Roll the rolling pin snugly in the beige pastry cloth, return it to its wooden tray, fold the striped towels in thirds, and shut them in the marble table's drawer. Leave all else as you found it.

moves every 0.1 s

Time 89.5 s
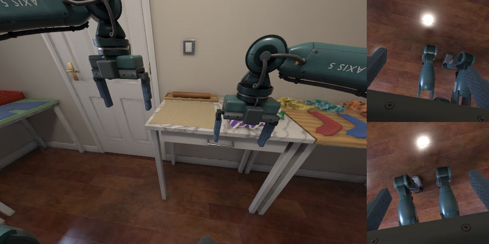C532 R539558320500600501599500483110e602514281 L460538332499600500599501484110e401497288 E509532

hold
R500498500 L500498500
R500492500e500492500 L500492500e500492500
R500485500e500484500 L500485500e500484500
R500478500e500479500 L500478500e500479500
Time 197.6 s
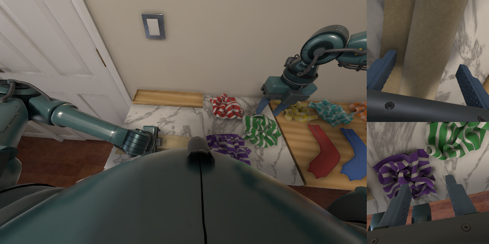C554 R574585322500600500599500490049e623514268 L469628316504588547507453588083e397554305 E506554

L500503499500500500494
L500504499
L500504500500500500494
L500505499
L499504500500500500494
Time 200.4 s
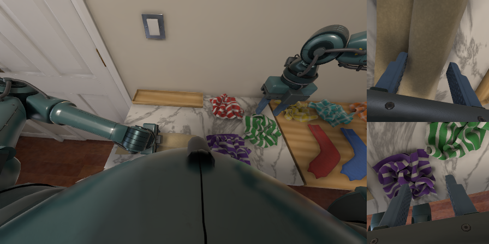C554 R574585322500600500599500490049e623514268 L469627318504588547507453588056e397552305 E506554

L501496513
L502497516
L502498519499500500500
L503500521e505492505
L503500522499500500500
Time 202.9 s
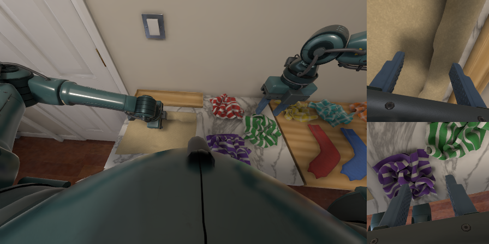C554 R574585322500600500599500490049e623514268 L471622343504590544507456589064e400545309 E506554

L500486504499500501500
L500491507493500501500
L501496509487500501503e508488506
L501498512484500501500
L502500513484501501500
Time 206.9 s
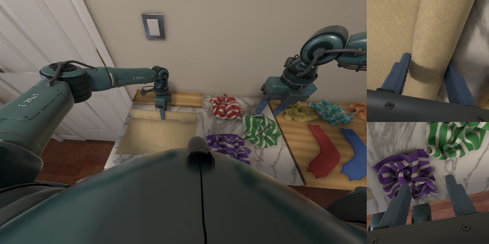C554 R574585322500600500599500490049e623514268 L473631355498597474508526596047e425551319 E506554

L500500501500500500495
hold
L500500500500500500495
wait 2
L500500499507500499500
L500500498514500499500
L499500498517500499500
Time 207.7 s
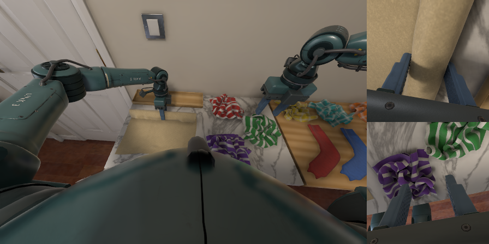C554 R574585322500600500599500490049e623514268 L472631354498599483508517598047e421550318 E506554

L499500498516500499500
L500500498516500498500e482489495
L500499497516500498500
L499499497516500499500
L499499498516500499500
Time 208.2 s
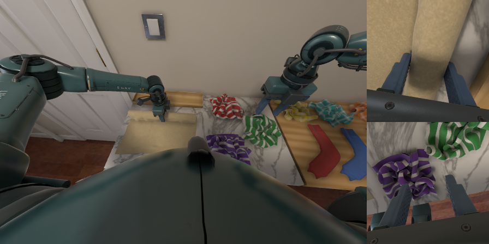C554 R574585322500600500599500490049e623514268 L472631353501599511508489599047e411545315 E506554

L500499498516500499500
L500499497515500499500
L500499497516500498500
L499499497516500498500
L499499498516499499500
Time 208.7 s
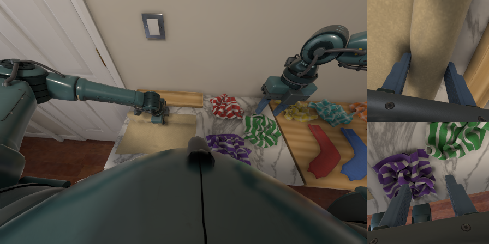C554 R574585322500600500599500490049e623514268 L472631352504591542508458591047e406546312 E506554

L500498498515499499500
L500498499510500499500
hold
hold
L500500500
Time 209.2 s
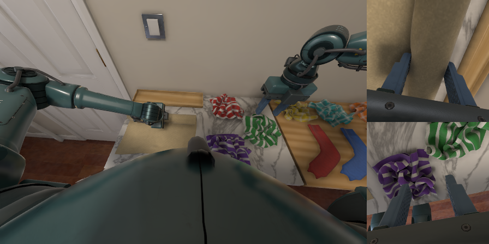C554 R574585322500600500599500490049e623514268 L472630351504584554507446584047e404549311 E506554

hold
L500499500
L500498500500500500511
L500497501
L500496501500500500519
L500498500496500500500
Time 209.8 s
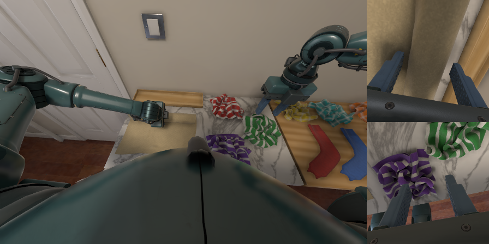C554 R574585322500600500599500490049e623514268 L472629352504584554507446584067e404549311 E506554

L500499499492500501504
L500500500488500501500
L500501499484500501500e508488506
L500502499483500501500
L501502499483501502500
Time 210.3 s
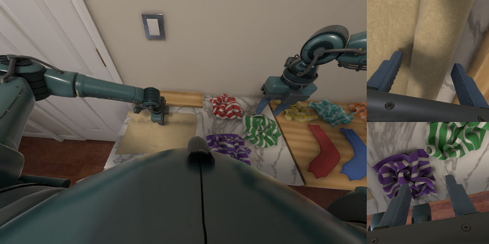C554 R574585322500600500599500490049e623514268 L472629351502595531508469595070e407544313 E506554

L500502499483501502500
L500501498483500501500
L500501498483500501500
L500501497483500501500
L500501498483500502500
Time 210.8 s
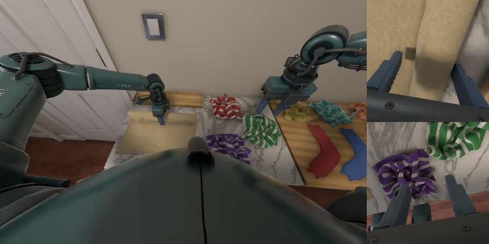C554 R574585322500600500599500490049e623514268 L472630350500600500508500600070e412544315 E506554

L500501497483500502500
L500499498483500501500
L500499498483500501500
L500499498483500502500
L500499498483500502496
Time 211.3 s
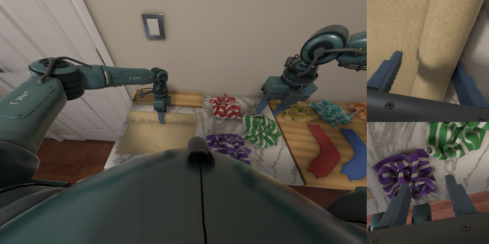C554 R574585322500600500599500490049e623514268 L472629349497595469508531595070e422548318 E506554

L500497499483500501500
L500498499484500501495
L500500500490500501500
L500503500496500501495
L499503501
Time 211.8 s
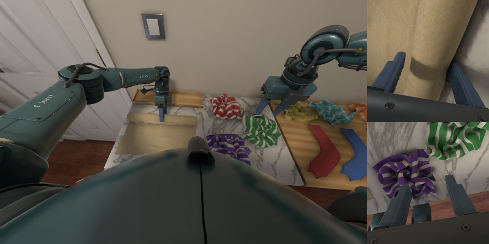C554 R574585322500600500599500490049e623514268 L472629349496587451507549587062e433553320 E506554

L499504501501500500495
hold
L500501501500500500496
hold
hold
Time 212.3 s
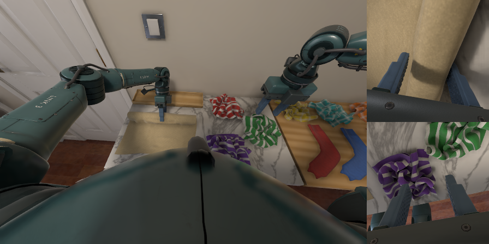C554 R574585322500600500599500490049e623514268 L472630349496587452507549587053e433554320 E506554

hold
L500500499500500500495
hold
L500500500500500500495
hold
hold
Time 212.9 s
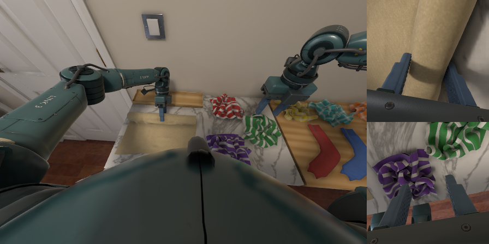C554 R574585322500600500599500490049e623514268 L472630349496587452507549587047e433554320 E506554

hold
L500500500507500500495
L500500498513500499500
L499500497516500498500
L499500497516500499500
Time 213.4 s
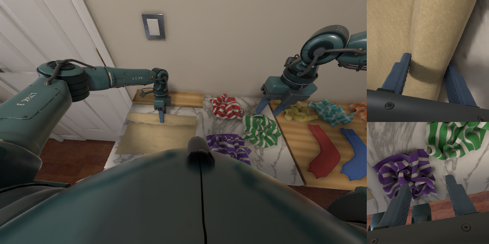C554 R574585322500600500599500490049e623514268 L472630349497595468508532594047e424550319 E506554

L499500498516500499500e476485495
L500500498516500499500
L499499497516500499500
L500499497516500499500
L500499497515500498500
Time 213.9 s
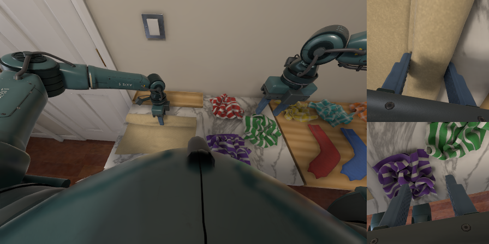C554 R574585322500600500599500490049e623514268 L472630347499600498508502600047e413544316 E506554

L500499497515500498500
L499499497516500499500
L499499497516500499500
L500500497515500499500
L500499497515500499500
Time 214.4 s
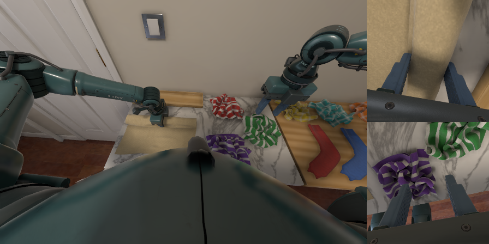C554 R574585322500600500599500490049e623514268 L472630346502596526508474596047e407542313 E506554

L499499497516500499500
L499499497516500498500e495506496
L499499497516500498500
L499499498514500499500
L500499499509499499500
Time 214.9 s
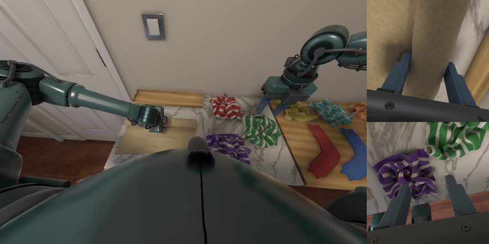C554 R574585322500600500599500490049e623514268 L471630344504586551507448585047e404546311 E506554

hold
L500500500
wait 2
L500499500
L500499501500500500511
L500498501
L500497501500500500519
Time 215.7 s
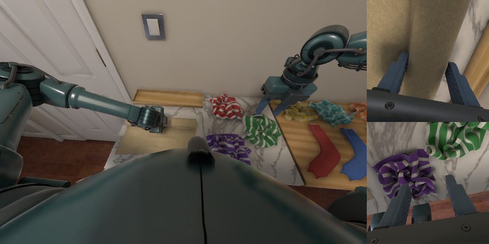C554 R574585322500600500599500490049e623514268 L471630345504585553507447585057e404546311 E506554

L500497500496500501500
L500498500492500501504
L501500500488501501500
L500502499485500501500
L500503499483500501500
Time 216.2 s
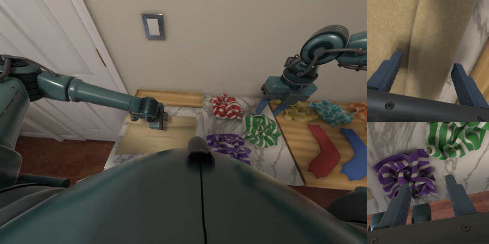C554 R574585322500600500599500490049e623514268 L471629344503592538508462592070e405543312 E506554

L500502499483500502500e509489506
L500502498483500502500
L500501498483500501500
L500501498483500501500
L500501497483500501500
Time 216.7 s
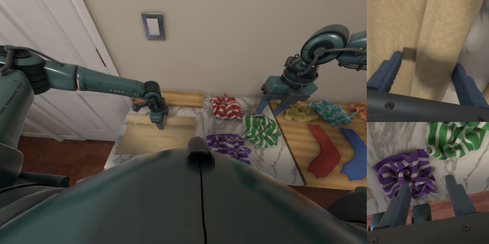C554 R574585322500600500599500490049e623514268 L471630344501600508508492599070e409540314 E506554

L500501497483500502500
L500500497483501502500
L500500497483500501500
L500499497483500501500
L500499498483500502500
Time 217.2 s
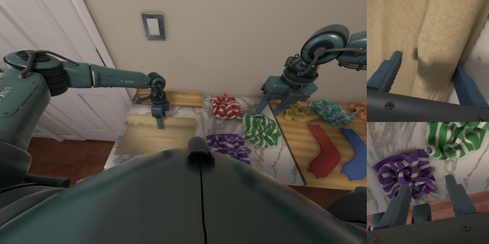C554 R574585322500600500599500490049e623514268 L471629342498597477508523597070e416544317 E506554

L500498499483500502496
L499498498483500501500
L499498499485500501495
L500500500491500501495
L501503501
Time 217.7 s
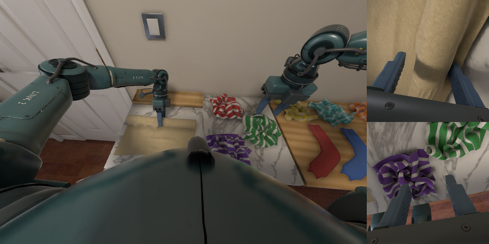C554 R574585322500600500599500490049e623514268 L471628342496588452507548587061e426549319 E506554

L500504501499500500495
L500504501
L500502501500500500497
hold
hold
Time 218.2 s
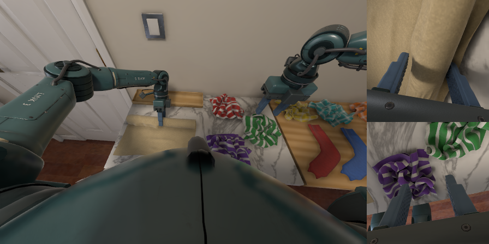C554 R574585322500600500599500490049e623514268 L471630343496587451507549587053e427550319 E506554

hold
L499501500500500500495
hold
L500500500500500500495
hold
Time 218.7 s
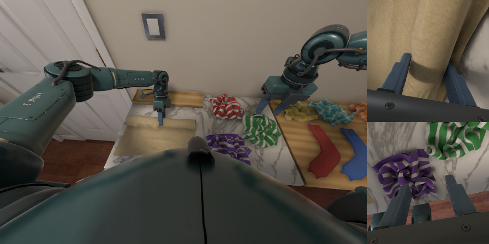C554 R574585322500600500599500490049e623514268 L471630343496587452507549587047e427551319 E506554

hold
hold
L500499500500500500495
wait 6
L500499499507500500500
L500499498513500499500
L499499497516500499500
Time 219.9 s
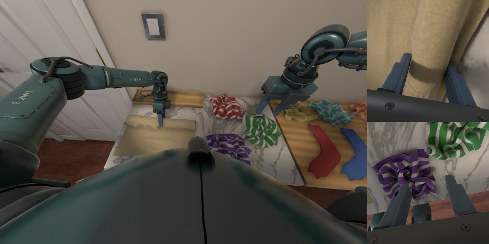C554 R574585322500600500599500490049e623514268 L471630342497593463508537592046e422548319 E506554

L499499497516500499500
L500499498516500499500e483484496
L500499498515500499500
L500499497515500498500
L500499497516500498500
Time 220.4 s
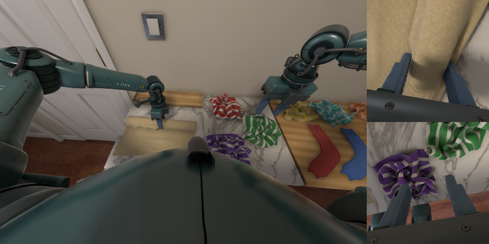C554 R574585322500600500599500490049e623514268 L471630341499599488508512599046e413541316 E506554

L500499498516500499500
L500499498516500499500
L499499498515500499500
L499499497515500499500
L499499497516499499500
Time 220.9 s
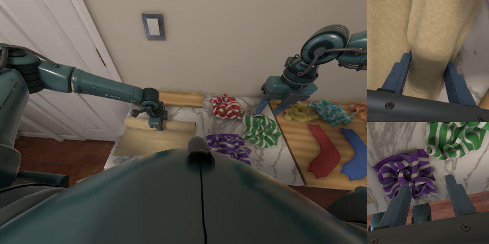C554 R574585322500600500599500490049e623514268 L471630340501598520508479598046e407539313 E506554

L500498497516500498500
L500498497516500498500
L500499498516500499500
L500499498516500499500
L499499498515500499500e499510498
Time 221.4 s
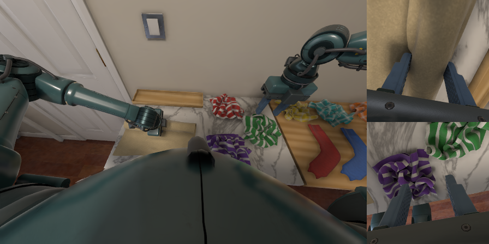C554 R574585322500600500599500490049e623514268 L471630338504588548507452587047e404543311 E506554

L499498499510500499500
hold
hold
L500500500
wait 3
L500500499
hold
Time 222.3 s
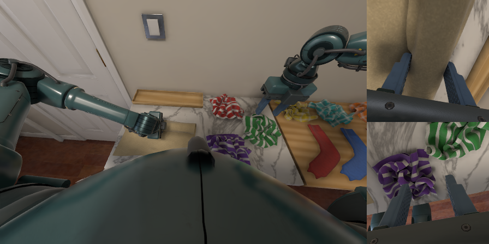C554 R574585322500600500599500490049e623514268 L471630338504585553507447584047e404545311 E506554

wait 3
L500499500
L500499501500500500511
L501498501
L500498501499500500515
L500498500496500501500
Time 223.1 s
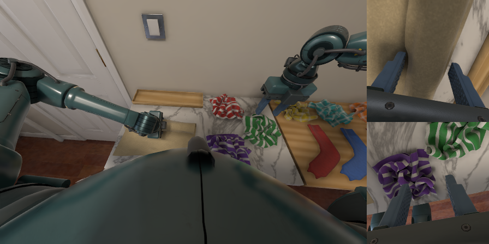C554 R574585322500600500599500490049e623514268 L471629338505585553507447585066e404544311 E506554

L499498500492500501504
L500499500488500501500
L500502500485500501500
L501503499484500502500
L500502499483500502500
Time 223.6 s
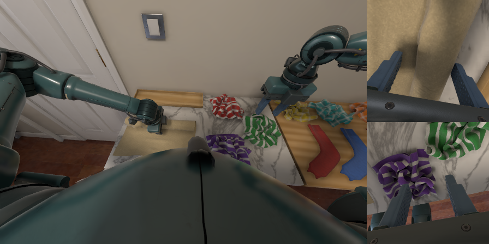C554 R574585322500600500599500490049e623514268 L471630338502594533508467594070e405540312 E506554

L500502498483500501500
L500502498483500501500
L500501497483500501500e509496505
L500501497483500501500
R500500500 L500500497483500502500
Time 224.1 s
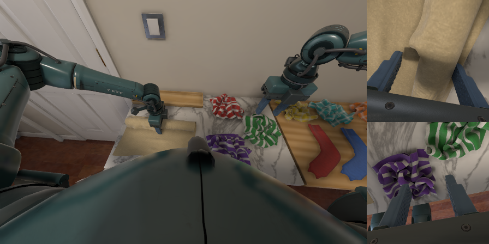C554 R574585322500600500599500490049e623514268 L471630337500600503508497600070e409537315 E506554

L500500497483500502500
L500500497483500501500
L500499497483500501500
L500498498483500502500
L500498498483500502496
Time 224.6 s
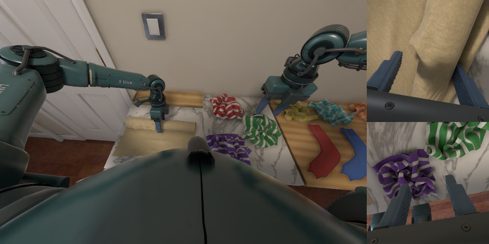C554 R574585322500600500599500490049e623514268 L471629336497596472508528596070e416541317 E506554

L500498498483500501500
L499499499484500501495
L500500500490500501500
L500502501496500500495
L500504501
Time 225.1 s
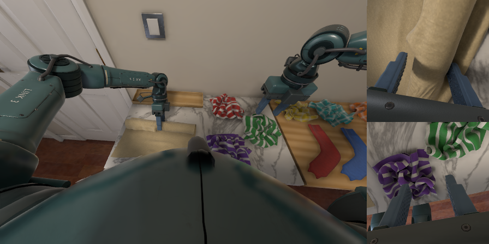C554 R574585322500600500599500490049e623514268 L471629336496587451507549587056e422547319 E506554

L499504501500500500497
hold
L500501500
hold
hold
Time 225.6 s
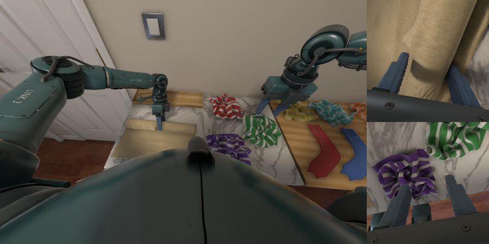C554 R574585322500600500599500490049e623514268 L471630336496587452507549587053e423547319 E506554

L500501500500500500495
hold
L500500500500500500495
hold
hold
hold
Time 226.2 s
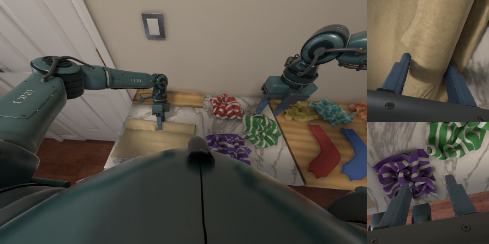C554 R574585322500600500599500490049e623514268 L471630336496587452507549587047e423547319 E506554

L499500499507500500495
L499500499513500500500
L499500499516500499500
L500500499516500499500
L500500499516500499500e486485496
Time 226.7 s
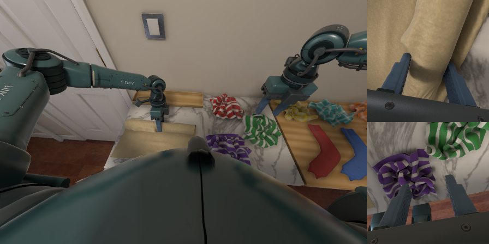C554 R574585322500600500599500490049e623514268 L470630336497596471508529595047e416542317 E506554

L500500499516500499500
L500500499516499498500
L500500499516499498500
L500500499516500499500
L499500499516500499500
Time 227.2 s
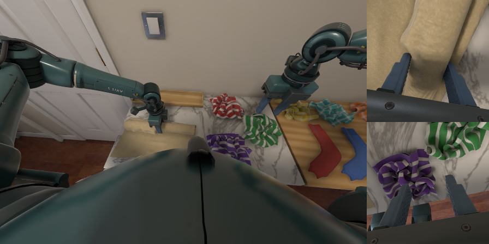C554 R574584322500600500599500490049e623514267 L470629335500600504508496600047e410536315 E506554

L499500499516500499500
L500500499515500499500
L500500499515500499500
L499500499516500499500
L499500499516500499500
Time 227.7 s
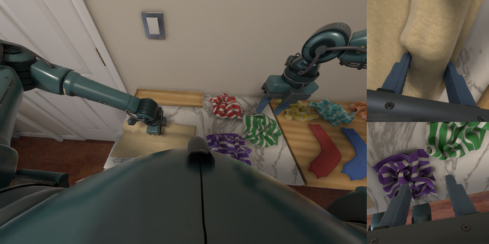C554 R574584322500600500599500490049e623514267 L470629334502595532508468594047e406536313 E506554

L499500499516500498500e498508498
L500500499516500498500
L500500499515500499500
L500499500510500499500
hold
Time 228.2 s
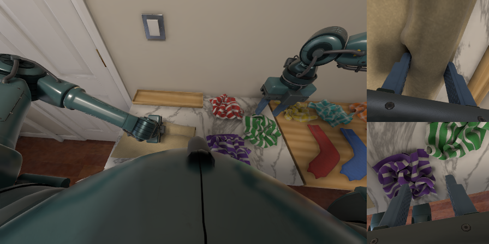C554 R574585322500600500599500490049e623514268 L470630334504585553507447584047e405543312 E506554

L500500501
hold
hold
L501497502
L501494505
L501492508
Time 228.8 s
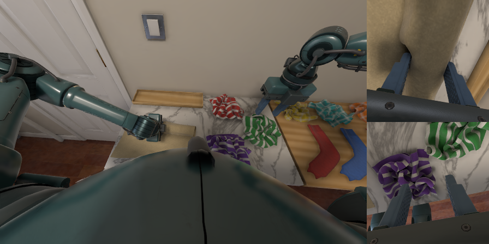C554 R574585322500600500599500490049e623514268 L470630335504585553507447585047e405542312 E506554

L501492509
L501494511
L502496514499500501500
L502498516
L502498518499500500500
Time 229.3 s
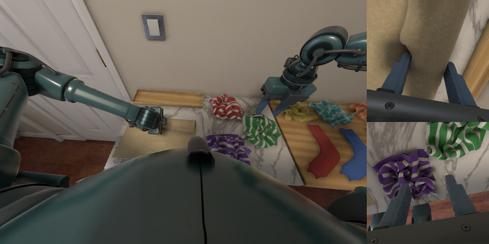C554 R574585322500600500599500490049e623514268 L471627342504586552507448585047e406540313 E506554

L502499519498500500500
L502499519
L502500518499500500500e508495504
L502501516498500500500
L502502514497500500500
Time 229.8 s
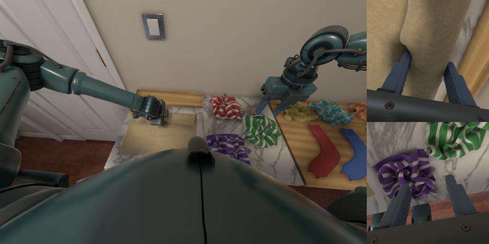C554 R574585322500600500599500490049e623514268 L472628352504588548507452587047e409537314 E506554

L501503512497500500500
L501504510497501500500
L501504508497501500500
L501502504
hold
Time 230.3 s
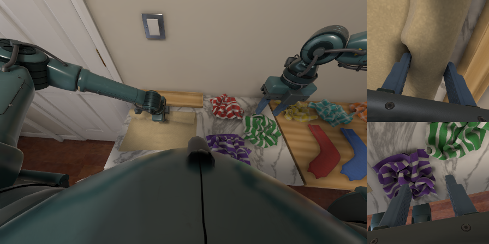C554 R574585322500600500599500490049e623514268 L473630356504590544508456589047e411537315 E506554

hold
L500499500
hold
hold
L500500500
L500501500
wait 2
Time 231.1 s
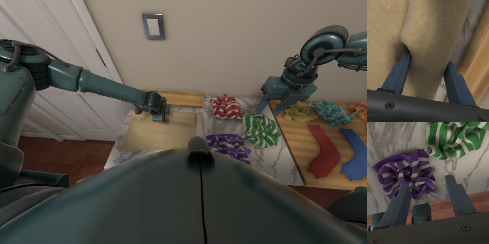C554 R574585322500600500599500490049e623514268 L473630356504590544508456589047e411538315 E506554

hold
L500500499
L500501499
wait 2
L499500501493499501500e502500501
L500499502487499501500e502501501
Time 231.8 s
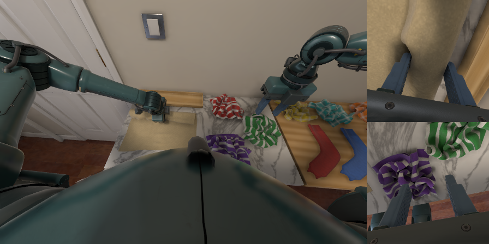C554 R574585322500600500599500490049e623514268 L472630356503591541508458591047e412538316 E506554

L500499503485500501500
L501499503486501501500
L501499503486500501500
L501499503486500501500
L501499503486500501500
